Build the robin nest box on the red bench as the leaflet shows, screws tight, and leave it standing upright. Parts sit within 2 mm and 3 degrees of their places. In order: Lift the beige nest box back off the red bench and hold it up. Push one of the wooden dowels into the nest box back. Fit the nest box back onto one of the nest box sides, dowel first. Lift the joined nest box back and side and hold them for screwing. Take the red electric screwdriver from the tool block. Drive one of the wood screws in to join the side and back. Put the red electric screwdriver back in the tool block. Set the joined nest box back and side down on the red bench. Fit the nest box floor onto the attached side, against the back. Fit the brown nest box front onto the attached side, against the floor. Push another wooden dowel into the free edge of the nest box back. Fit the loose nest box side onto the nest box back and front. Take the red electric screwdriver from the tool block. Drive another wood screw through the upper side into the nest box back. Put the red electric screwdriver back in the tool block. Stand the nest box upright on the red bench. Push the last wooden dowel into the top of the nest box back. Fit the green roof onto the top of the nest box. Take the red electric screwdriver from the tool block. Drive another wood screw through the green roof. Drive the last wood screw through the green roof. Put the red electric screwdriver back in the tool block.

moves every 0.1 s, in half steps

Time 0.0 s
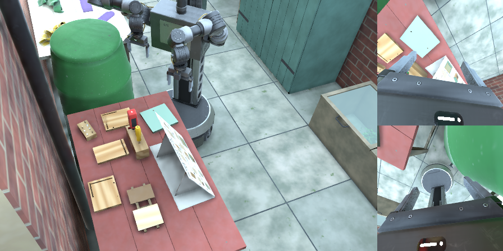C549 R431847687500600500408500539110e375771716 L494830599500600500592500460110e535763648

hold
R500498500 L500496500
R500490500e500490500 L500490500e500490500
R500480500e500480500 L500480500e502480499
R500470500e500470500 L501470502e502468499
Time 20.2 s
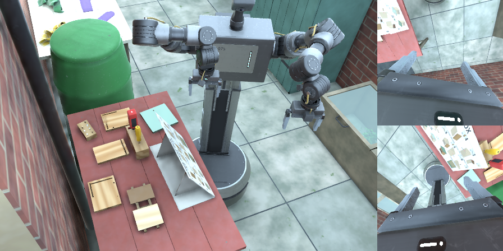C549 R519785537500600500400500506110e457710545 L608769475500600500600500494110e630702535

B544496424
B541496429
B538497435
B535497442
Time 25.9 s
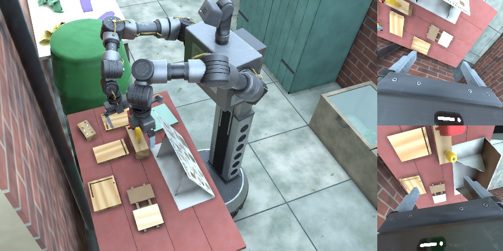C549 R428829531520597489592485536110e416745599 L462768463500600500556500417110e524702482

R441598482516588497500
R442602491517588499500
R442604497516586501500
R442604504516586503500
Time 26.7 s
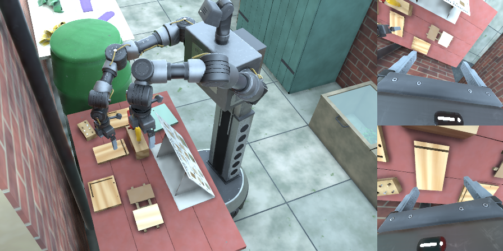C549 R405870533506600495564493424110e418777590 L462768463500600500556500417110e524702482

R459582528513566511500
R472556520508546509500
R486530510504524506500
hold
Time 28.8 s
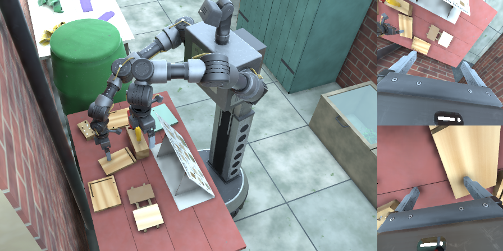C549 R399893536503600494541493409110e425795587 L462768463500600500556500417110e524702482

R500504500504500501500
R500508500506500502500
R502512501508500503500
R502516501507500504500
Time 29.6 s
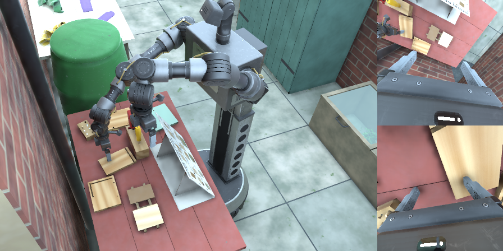C549 R399894536501600497541497409109e429796582 L463768464500600500556500417110e524702482

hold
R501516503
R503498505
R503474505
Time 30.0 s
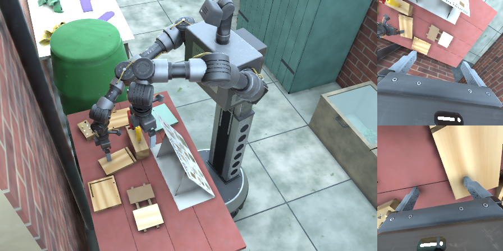C549 R399894536501600497541497409110e428796583 L463768463500600500556500417110e524702482

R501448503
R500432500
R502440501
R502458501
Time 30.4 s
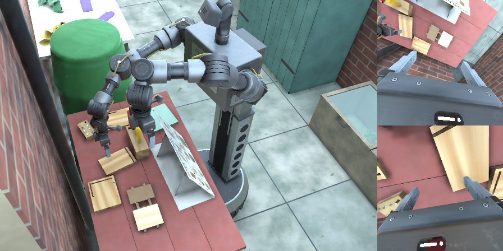C549 R399883536500600499541499409110e423788586 L463768463500600500556500417110e524702482

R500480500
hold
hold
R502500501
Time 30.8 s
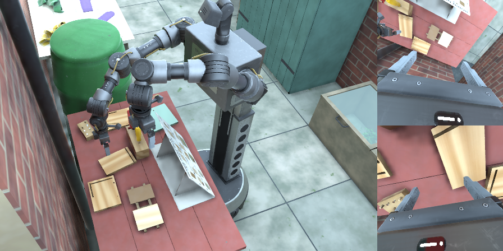C549 R399880536500600500541500409110e422786587 L462769463500600500556500417110e524702482

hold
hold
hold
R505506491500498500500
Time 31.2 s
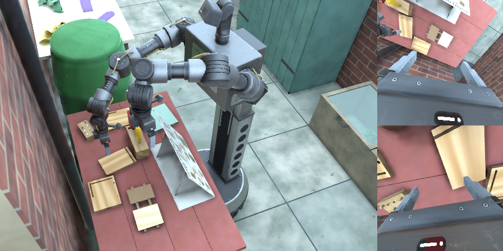C549 R400880536500600500541500409110e422786587 L463768463500600500556500417110e524702482

R513512479499494497500
R525522464497490497500
R531528453494486498500
R535532446494484498500
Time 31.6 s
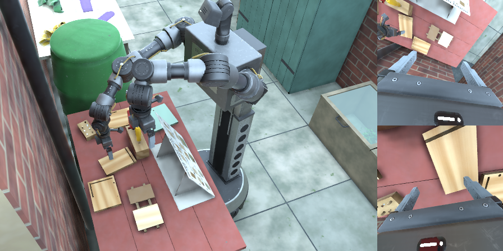C549 R404884530502600498547497412110e427790581 L462768463500600500556500417110e524702482

R535532446494484498500
R529526457495488496500
R518518472496492499500
R509522486
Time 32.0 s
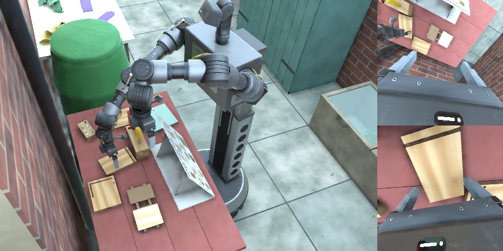C549 R410890521504600495554493416110e438794571 L463768463500600500556500417110e524702482

R502528494
R501520496
R501508496
R501500496e498498499
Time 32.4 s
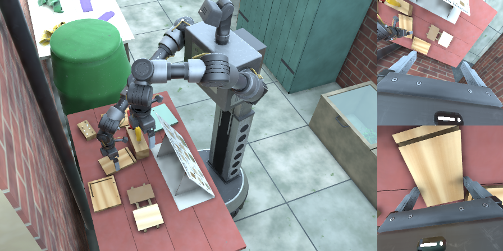C549 R410893520504600494555493416110e444798568 L462768463500600500556500417110e524702482

R503500497e496496501
R501500498e501498498
R500502500502500501500e510504495
R500508500504500501500
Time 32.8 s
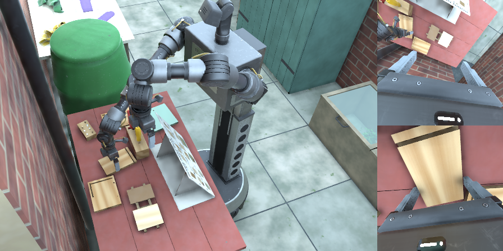C549 R410894519504600495554494416110e444798568 L462768463500600500556500417110e524701482

R502512501505500504500
R500514500506500506500
R500514500507500504500
R500508500505500504500
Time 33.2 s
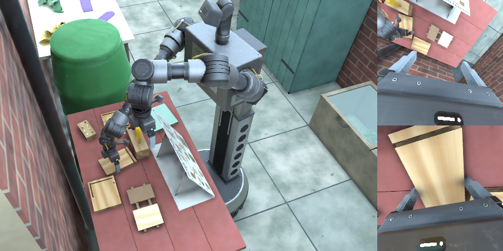C549 R411896519501600499555499416110e449801565 L463768463500600500556500417110e524702482

hold
hold
R500500500500500500460
R500500500500500500460
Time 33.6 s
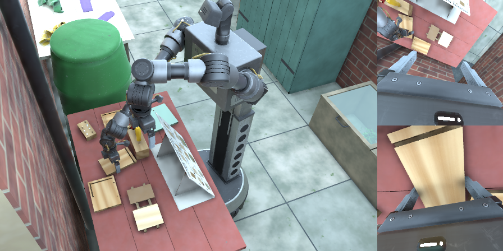C549 R411897519500600500555500416110e450802565 L462768463500600500556500417110e524702482

R500500500500500500460
hold
hold
hold
R499478502e471466505
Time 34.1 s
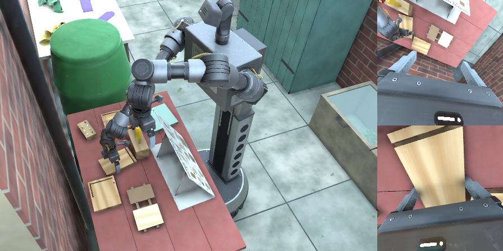C549 R411897519500600500555500416109e450802565 L462768463500600500556500417110e524702482

R499452502500502500500e450438511
R498436499501512498500e452434511
R502432501503526497500e468446506 L501502503499502502460
R501410503506548494500e473436504 L501508504494512506460
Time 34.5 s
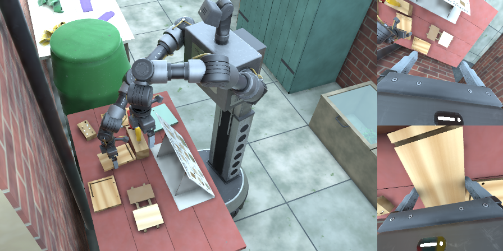C549 R410884519501600501543501410109e441790567 L462769463499600499555500417098e524702482

R504384501507564492500e476426502 L501518511485526512460
R503368503507574492500e473418504 L497530520475544523460
R506364502509576492500e481408506 L494538530466560533500
R505360504509578492500e485400508 L492542537461568540500
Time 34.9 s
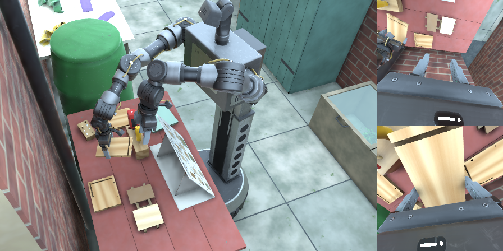C549 R411858519507600504494504400109e436774568 L461776467480597484526489404051e536701474

R505360504509578492500e494398506 L492544542461572540500
R504360501507578492500e499398508 L492542544461572540500
R504364501510580491500e509402505 L492546544459572539500
R502366501508578490500e518406504 L491544545461572540500
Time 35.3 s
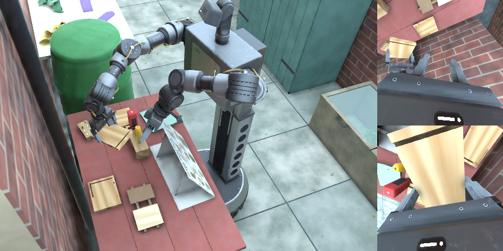C549 R411831520515599503443511418109e435753570 L459784476445580477484463408051e546704465

R504366501508578490500e518410508 L492544548461572540500
R518380504509578492500e506412525 L494546549461572540500
R539404509509576492500e489422545 L496544549460570537500
R564440517509572492500e463438572 L497542547463566536500
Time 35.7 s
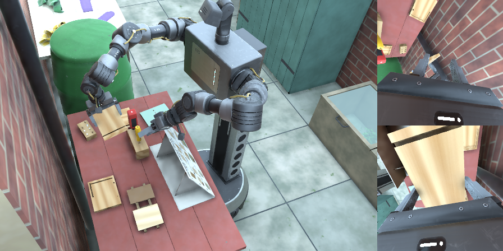C549 R417809521520598499410518460109e436736575 L458793486419558493458434438051e551720451

R583470522507566492500e447458588 L498538544465562535500
R597488524504562493500e444480584 L499536542468558533500
R607492528504562493500e447504575 L500538542466558533500
R607500528504564493500e457512559 L504538544466560533500
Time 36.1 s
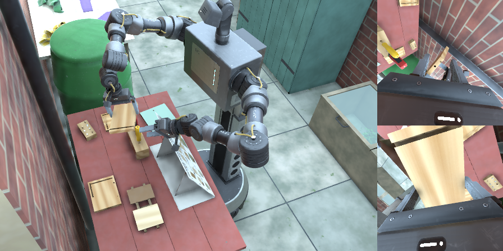C549 R436806526522597494403522504109e426731591 L458801495410540517457414474051e561751438

R597518525505568491500e464522545 L505540546464566537500
R580538521505568491500e470538528 L505540548464566538500
R551548513505556491500 L504536539470554532500
R521546505504538493500 L503528528480538521500
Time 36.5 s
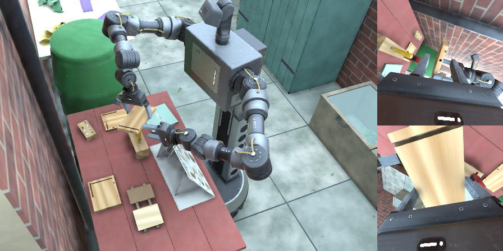C549 R450813529523597488414526545109e420737597 L459807503415527545474404509051e566768436

R504530501501520496500 L501516515490520511500
R502512501
hold
hold
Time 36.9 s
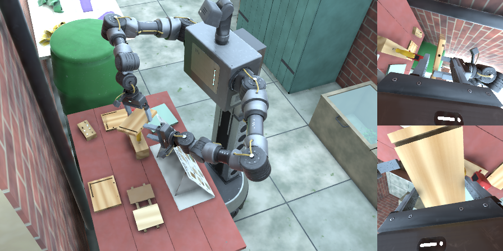C549 R450816529523596487417526549109e418741598 L459809505417526549478403513051e566770436

L499500502
L489504507
R498500499 L478508514
L463512523
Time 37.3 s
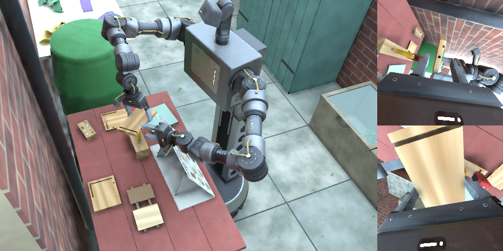C549 R450816529523596487417526549109e418741597 L456810506417526549478403513051e563771436

L449516531
L443520538
L440520541e420510519
L440520539498500499500e423510522
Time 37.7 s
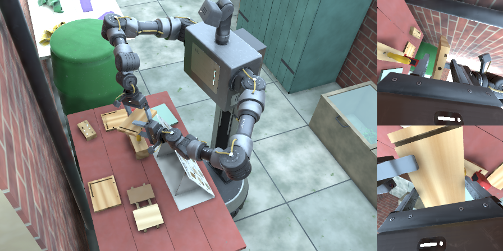C549 R450816529523596487417526549109e418741597 L444814514417526549478403513051e548774439

L444518536e431510523
L456516530
L472510520
L488506511
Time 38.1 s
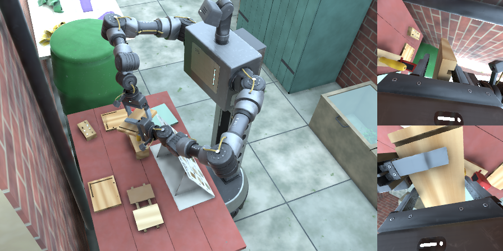C549 R450816529523596487417526549109e418741597 L436817519417526549478403513051e537776443

L497500503
hold
L500500500500500500460
L500500500500500500460
L500500500500500500460
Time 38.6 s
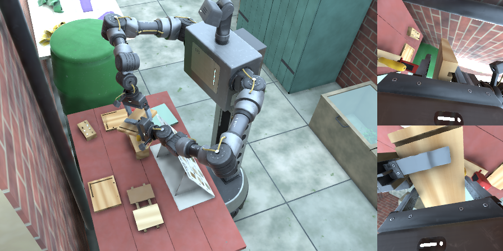C549 R450816529523596487417526549109e418741597 L436817519417526549478403513037e536777443

L500500500500500500463
L502500501
hold
hold
hold
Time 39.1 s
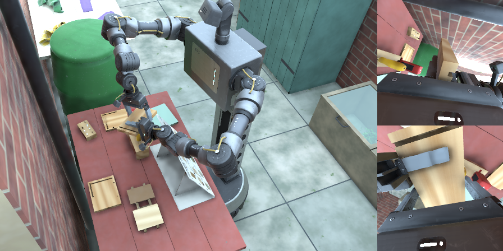C549 R450816529523596487417526549109e418741597 L436817519417526549478403513015e536777443

R500500500500500500510
hold
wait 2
R499498502
R499496502
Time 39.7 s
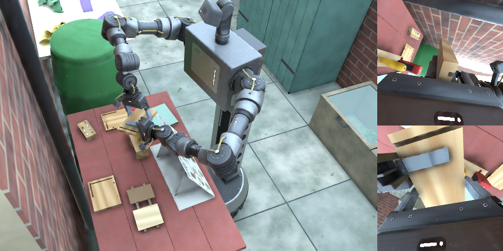C549 R450816529523596487417526549110e418741597 L436817519417526549478403513015e536777443

R497488503
R494472504
R492464506
R492464506
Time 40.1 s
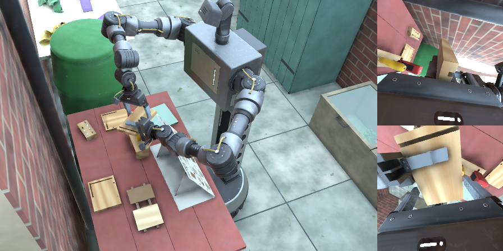C549 R449811530523596487417526549110e418738599 L436817519417526549478403514015e536777443

R487472508
R473480516
R471488518
R483496511
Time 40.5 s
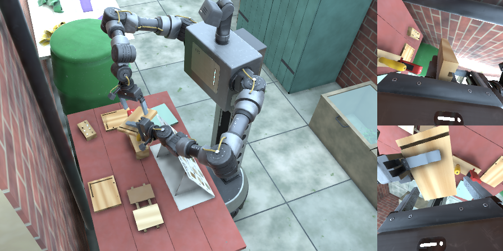C549 R445807532523596487417526549110e418735602 L436817519417526549478403513015e536777443

hold
hold
hold
hold
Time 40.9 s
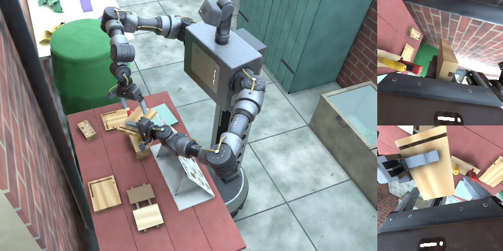C549 R444807533523596487417526549110e417735603 L436817519417526549478403513015e536777443

R481496513503508503460
R457492528508518509460e506468519
R428484545514530515460e513446530
R409484558516536520500e519436532
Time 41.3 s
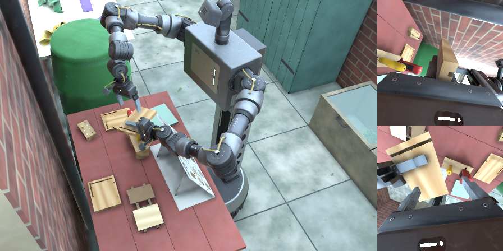C549 R436806537516598489422519559096e419730606 L436817519417526549478403513015e536777443

R401500561517536518460e509460529
R405526555514530515460e495494521
R416564543509520510460e480530514
R425592536504510506470
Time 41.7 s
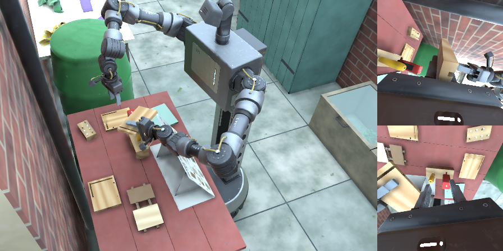C549 R418810548504600497435505576038e418727611 L436817519417526549478403514015e536777443

R433606530503504503500
R435608529501504503500
R437608529501504503500
R435608529
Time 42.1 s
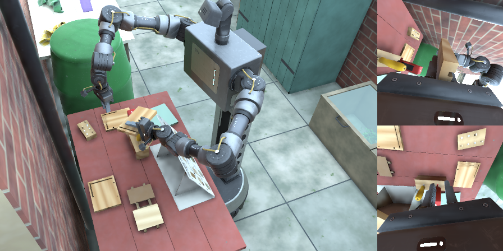C549 R404832554503600498437503578023e412742613 L436817519417526549478403514015e536777443

R436608527501502503500
R433610528501502504500
R435610529501504504500
R436608527
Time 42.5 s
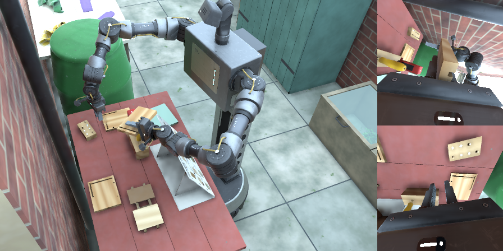C549 R390855560502600499439501579023e409757612 L436817519417526549478403514015e536777443

R437606525501504503500
R439602526
R453580520
R468556512499502504500
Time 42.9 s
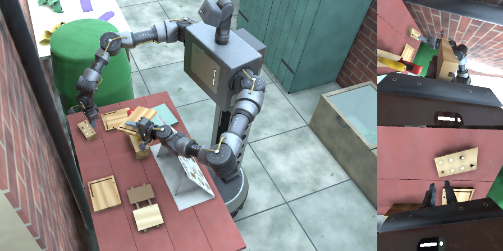C549 R379875565501600501440500580023e410773608 L436817519417526549478404514015e536777443

R484528505
R495508503499500502500
hold
hold
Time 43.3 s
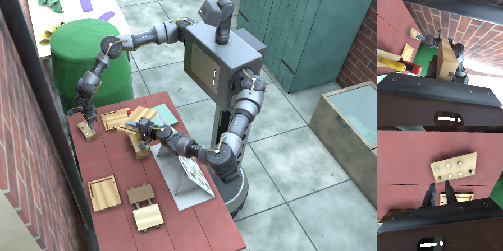C549 R376878566500600500441500581023e410776608 L436817519417526549478403514015e536777443

R501500498
hold
R501504498
R501522498
R499542497
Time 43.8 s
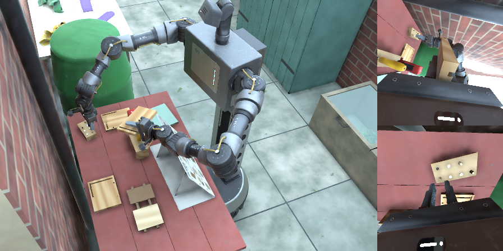C549 R376880566500600500441500581023e411778607 L436817519417526549478403514015e536777443

R499544497
R498532499
R500524500e508528494
R502520501e508528496
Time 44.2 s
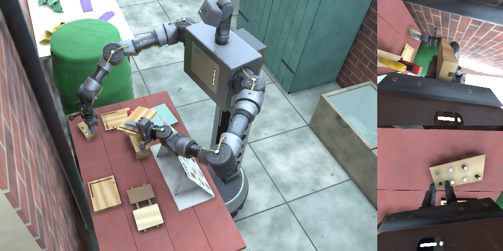C549 R376887565500600500441500581023e413785604 L436817519417526549478403513015e536777443

R502512501
hold
hold
R500500500500500500478
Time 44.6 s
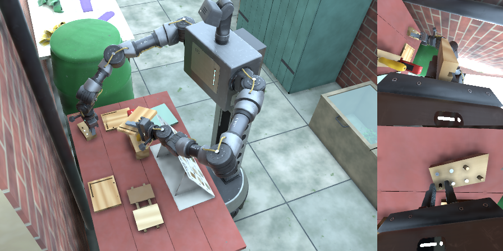C549 R376889565500600500441500581023e413787604 L436817519417526549478403513015e536777443

hold
hold
hold
hold
hold
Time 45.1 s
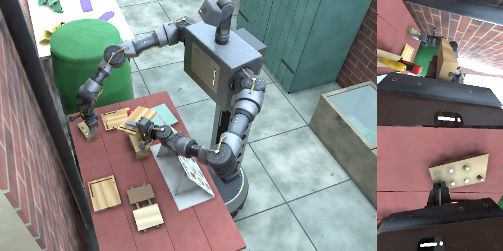C549 R376889566500600500441500581006e413787604 L436817519417526549478403513015e536777443

R500482500
R500466500
R500456500
R501460503
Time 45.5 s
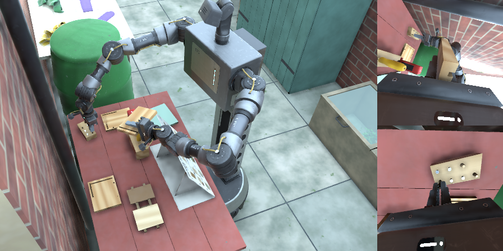C549 R376883565500600500441500581006e412783606 L436817519417526549478403514015e536777443

R500474500
hold
R500498500
hold
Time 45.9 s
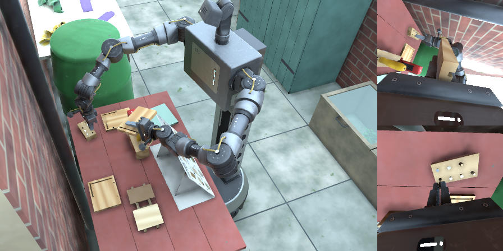C549 R376880565500600500441500581006e411780607 L436817519417526549478403513015e536777443

hold
R510488491487494494500
R523474476473488487500
R539454460455480478500
